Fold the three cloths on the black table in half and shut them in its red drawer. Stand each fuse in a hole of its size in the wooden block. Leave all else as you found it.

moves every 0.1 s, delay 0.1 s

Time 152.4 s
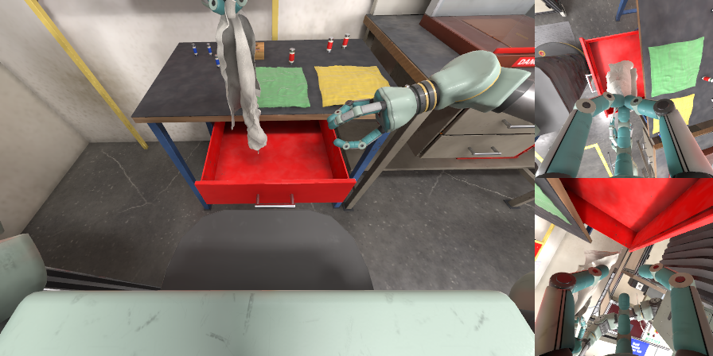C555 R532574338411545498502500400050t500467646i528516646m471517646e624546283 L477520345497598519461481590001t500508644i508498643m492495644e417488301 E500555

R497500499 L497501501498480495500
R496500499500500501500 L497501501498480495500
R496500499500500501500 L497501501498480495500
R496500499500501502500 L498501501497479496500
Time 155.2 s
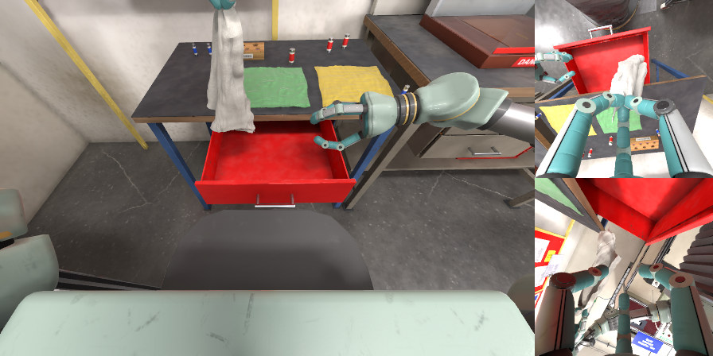C555 R522572339406531510489499401050t500467646i528516646m471517646e624550284 L476520350500600500407500462001t500508644i508498643m492495644e425492306 E500555

hold
hold
hold
hold
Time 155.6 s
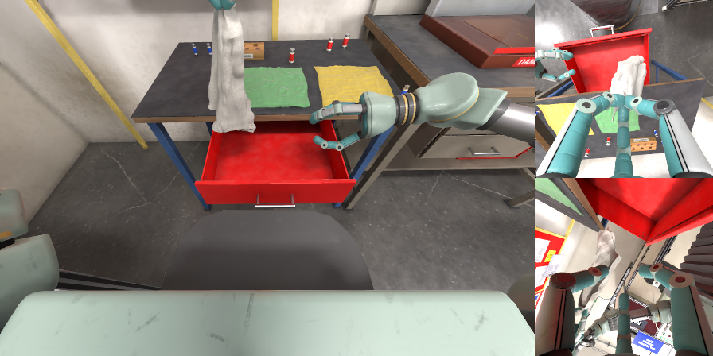C555 R521572339406531510489499401050t500467646i528516646m471517646e624550284 L476520350500600500408500460001t500508644i508498643m492495644e425492306 E500555

hold
L498502497
hold
hold
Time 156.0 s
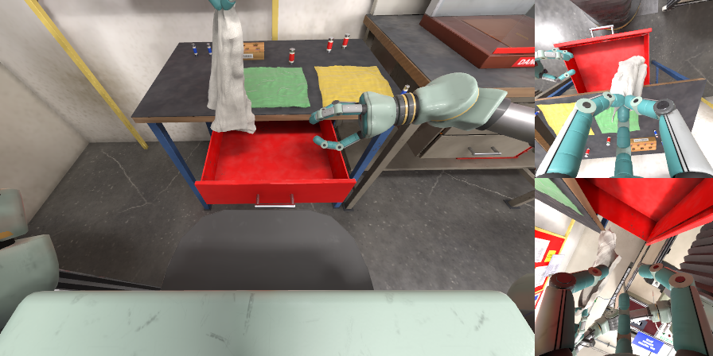C555 R521572339406531510489499401050t500467646i528516646m471517646e624550284 L476520350500600500408500460001t500508644i508498643m492495644e425492306 E500555

hold
hold
hold
hold
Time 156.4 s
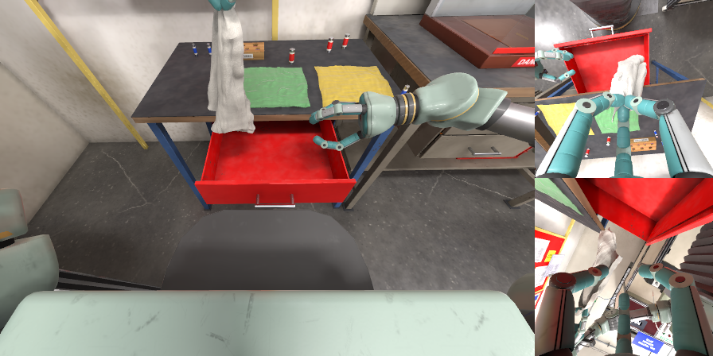C555 R521572339406531511489499401050t500467646i528516646m471517646e624550284 L476520350500600500408500460001t500508644i508498643m492495644e425492306 E500555

hold
hold
hold
hold
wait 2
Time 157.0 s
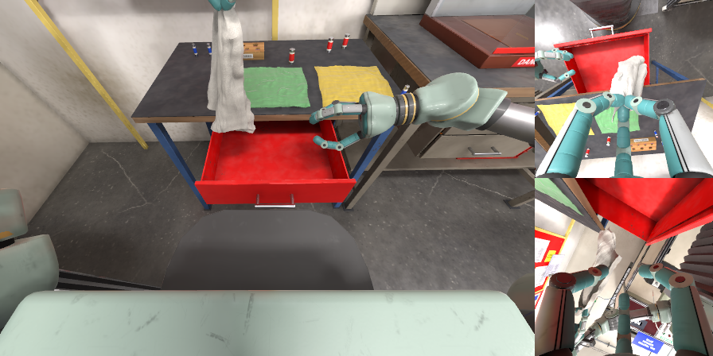C555 R521572339406531511489499401050t500467646i528516646m471517646e624550284 L475520350500600500408500460001t500508644i508498643m492495644e425492306 E500555

hold
hold
hold
hold
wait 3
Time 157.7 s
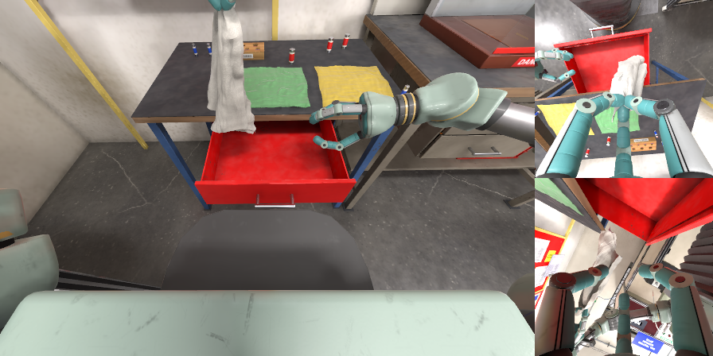C555 R521572339406531511489499401050t500467646i528516646m471517646e624550284 L475520350500600500408500460001t500508644i508498643m492495644e425492306 E500555

hold
R494501499t500504500i496498500m503498500
R489501499501501501500
R481501500t500504500i496498500m503498500
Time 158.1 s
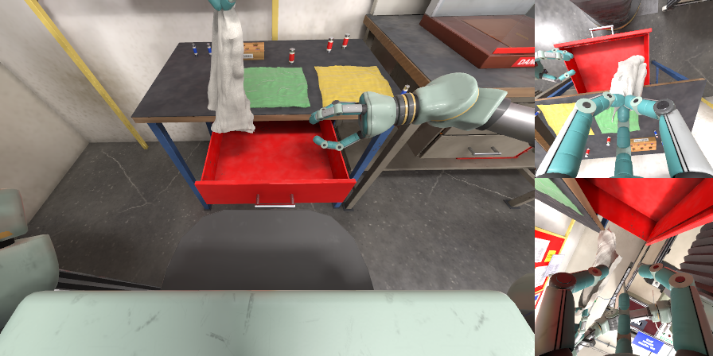C555 R521572339406531511489499401049t500468646i528516646m472517646e624550284 L476520350500600500408500460001t500508644i508498643m492495644e425492306 E500555

R476501501t500503500m503498500
R470501501500501501500t500503499i495497499m504497499
R466501502500501502500t500501500i499500500m502499500e492503515
R464501502t500504499i495497498m504497498e489502516 Le520496499
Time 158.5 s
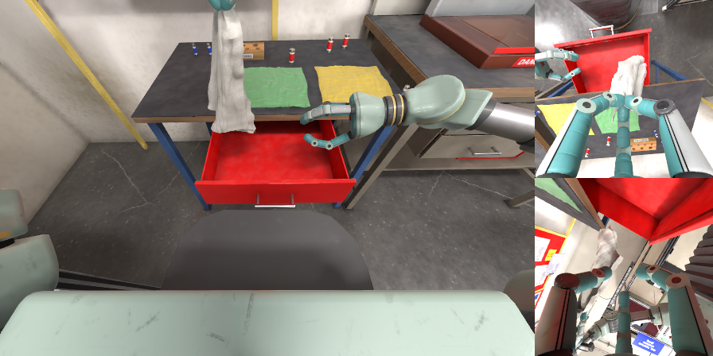C555 R515572339405530512488500401039t500472646i524514646m476514646e622549288 L475520350500600500408500460001t500508644i508498643m492495644e425492306 E500555

R463501502501501502500t500509497i489494495m510494496e487502518
R463501502501501502500t500501500i498499500m502499500
R463501501501501502500t500497501i504503502m497502502
R463500501500502502500t500494502
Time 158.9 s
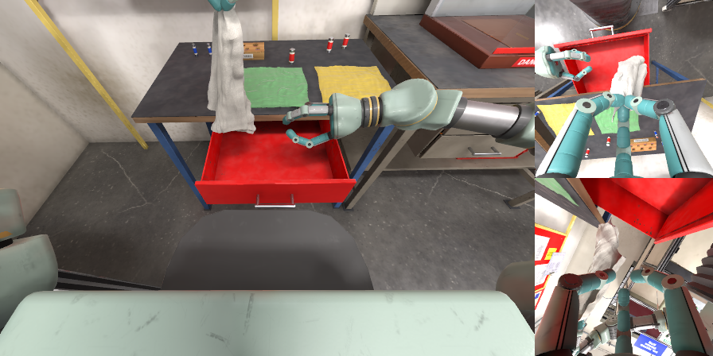C555 R504572340405528512487500401024t500479644i516509643m483510644e616548296 L476520350500600500408500460001t500508644i508498643m492495644e425492306 E500555

R463501501500502502500
R465501502t500499501
R468501501501501502500
R474500501i501500500
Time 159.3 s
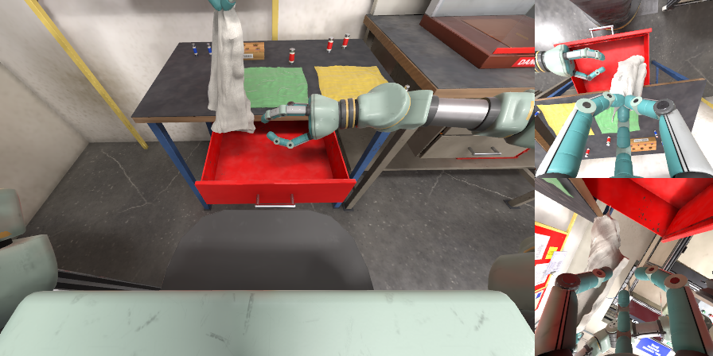C555 R493572341404526514485500401037t500473646i522514646m477513646e609545304 L476520350500600500408500460001t500508644i508498643m492495644e425491305 E500555

R479500500
R486500499
hold
hold
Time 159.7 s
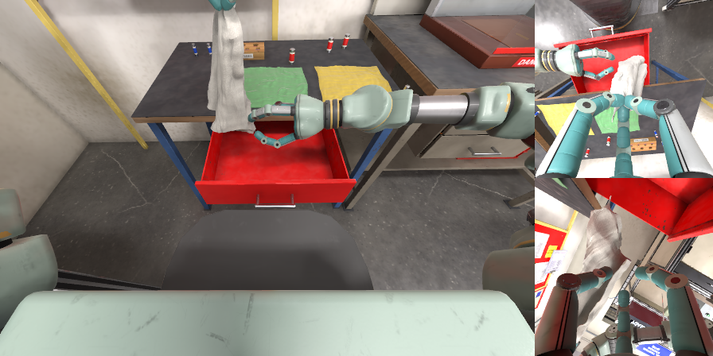C555 R486572342404524515485501401038t500473647i523514646m477513646e604544308 L476520350500600500408500460001t500508644i508498643m492495644e425491305 E500555

hold
hold
R495500499
R493501500
R490502502
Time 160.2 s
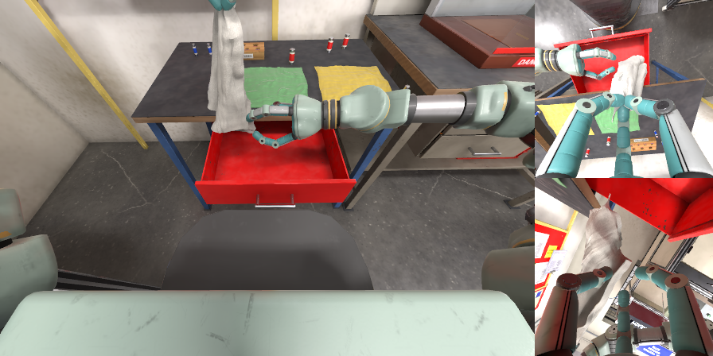C555 R486572342404524515485501401038t500473647i523514646m477513646e603543309 L476520350500600500408500460001t500508644i508498643m492495644e425491305 E500555

R488502503499500500500
R485503503
R483503503
R482504502
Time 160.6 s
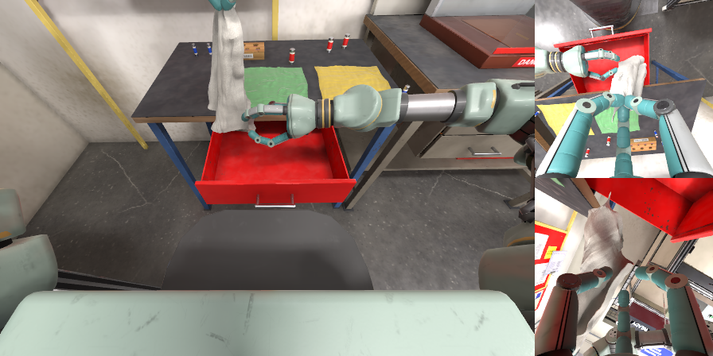C555 R482573343404524515485500401038t500473647i523514646m477513646e601543311 L476520350500600500408500460001t500508644i508498643m492495644e425491305 E500555

R481504501
R482504501
R483504500
R486503500
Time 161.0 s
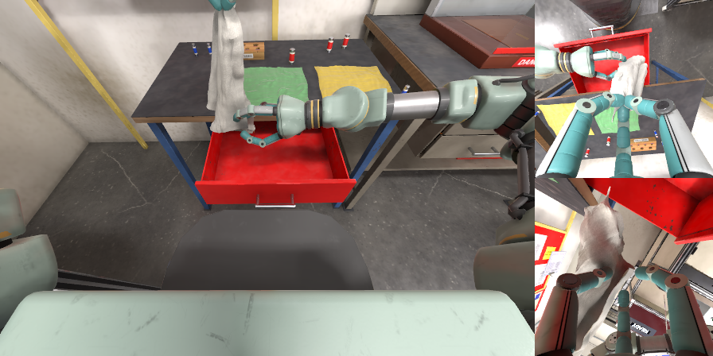C555 R477574344404524514485500401038t500473647i523514646m477513646e596543314 L476520350500600500408500460001t500508644i508498643m492495644e425491305 E500555

R489502500
R492501499
R495501498
hold
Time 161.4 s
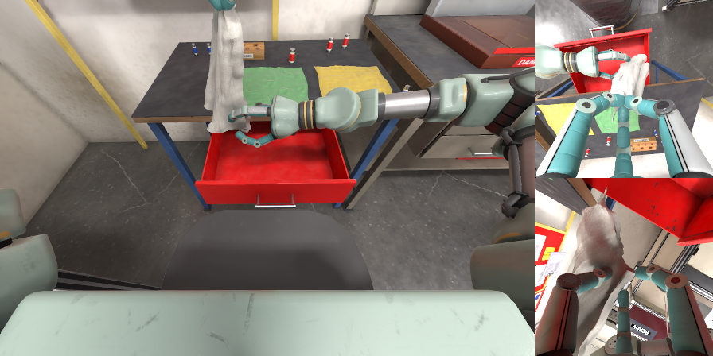C555 R474575345404524515485500401038t500473647i523514646m477513646e593543316 L476520350500600500408500460001t500508644i508498643m492495644e425491305 E500555

hold
hold
Rt500505500i496498500m504498500
hold
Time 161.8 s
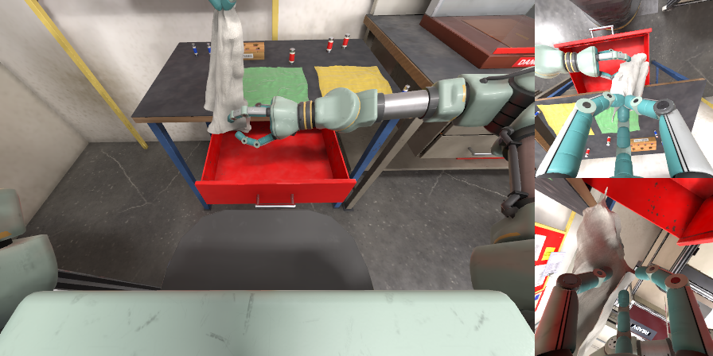C555 R474575345404524515485500401038t500473647i523514646m477513646e593543316 L476520350500600500408500460001t500508644i508498643m492495644e425491305 E500555

Rt500505500i496498500m504498500
Rt500505500i496498500m504498500
Rt500505500i496498500m504498500
Rt500505500i496497500m504498500
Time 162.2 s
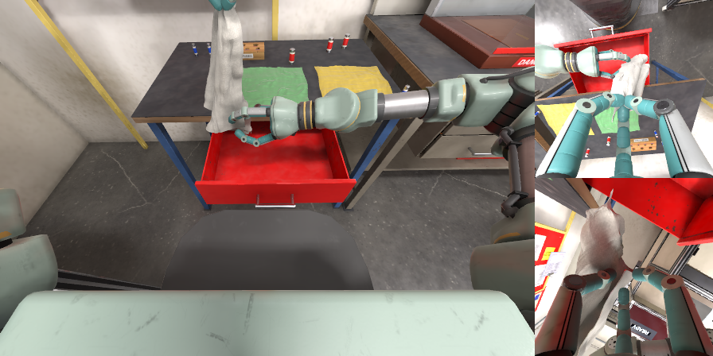C555 R474575345404524515485500401026t500480647i519511646m482511646e593543316 L476520350500600500408500460001t500508644i508498643m492495644e425491305 E500555

Rt500505500i496497500m504497500
Rt500505500i496497500m504497500
Rt500505500i496498500m504497500
Rt500505500i496498500m504498500
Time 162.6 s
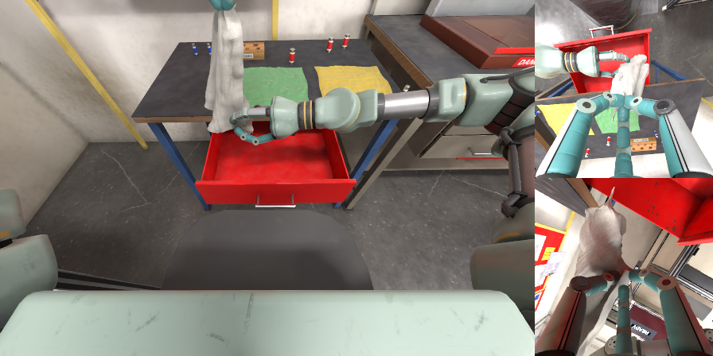C555 R474575345404524515485500401015t500486647i514508647m486508647e593543316 L476520350500600500408500460001t500508644i508498643m492495644e425491305 E500555

Rt500505500i496498500m504498500
Rt500505500i496497500m504498500
Rt500505500i496497500m504497500
Rt500506500i495497500m505497500
